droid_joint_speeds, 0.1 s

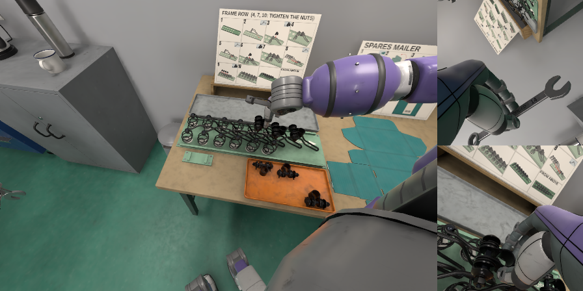R joints 102 84 -105 127 35 -79 107, 397 -396 135, 0 -1 -100, 63 -77 1, 20, tips 16 28 124, 24 66 126, 6 62 125, -10 42 56. L joints -4 60 12 107 -19 29 -14, 495 344 240, 100 0 0, 0 100 1, 7, tips 14 -37 125, 22 -59 126, 4 -60 126, -10 -41 66. Torso joints 463. Base. Head -30 55. Camera 135 -36 560, 50 -29 -82, -50 -87 0

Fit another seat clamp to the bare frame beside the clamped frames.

[0.00, -0.01, 0.00, -0.01, 0.01, -0.02, 0.01, 0.94, 0.000, 0.000, 0.000, 0.000, 0.000, 0.000, 0.000, 0.000, 0.000, 0.000, 0.000, 0.000, 0.01, 0.00, -0.01, 0.00, 0.00, 0.00, 0.00, 1.00, 0.000, 0.000, 0.000, 0.000, 0.000, 0.000, 0.000, 0.000, 0.000, 0.000, 0.000, 0.000, 0.000, 0.000, 0.000, 0.00, 0.00, 0.00]
